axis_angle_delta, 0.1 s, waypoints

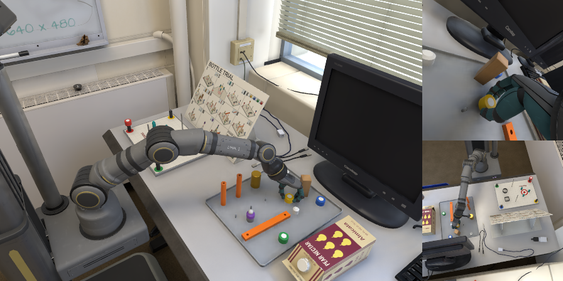R 627 -274 757, 0 0 -100, 67 -74 0, 23, tips 13 21 104, 20 56 106, 5 56 105. Base. Camera 16 -747 1541, 43 68 -60, 84 -54 -1

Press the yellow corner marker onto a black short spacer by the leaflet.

position: 0.0 0.0 1.1; gripper: 0.6; thumb: 0.2 2.3 -0.9; index: -0.1 -1.3 -0.5; middle: 0.0 -1.0 -0.5
base: 0.1 0.0 0.0
